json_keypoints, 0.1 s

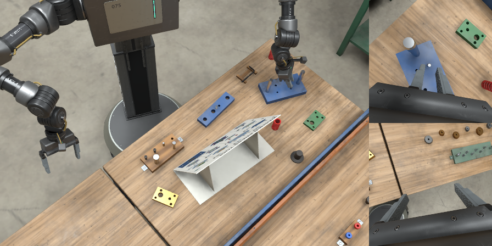R 560 -390 272, 40 -11 -91, 35 -90 26, 110. L 354 654 77, 24 35 -91, 82 -57 0, 26. Base. Camera 1265 -148 1679, -46 14 -88, 28 96 1
{"right": {"points": [511.8, -377.4, 381.0, 537.2, -331.9, 254.9, 583.1, -448.6, 289.1]}, "left": {"points": [325.3, 612.3, 185.4, 373.4, 641.0, 76.8, 335.2, 667.3, 76.7]}, "base": [0.0, 0.0, 0.000]}

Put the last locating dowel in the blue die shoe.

{"right": {"points": [511.3, -378.3, 380.9, 536.8, -332.7, 254.9, 582.7, -449.5, 288.9]}, "left": {"points": [340.0, 577.2, 214.2, 392.1, 601.1, 105.6, 350.9, 633.4, 105.6]}}
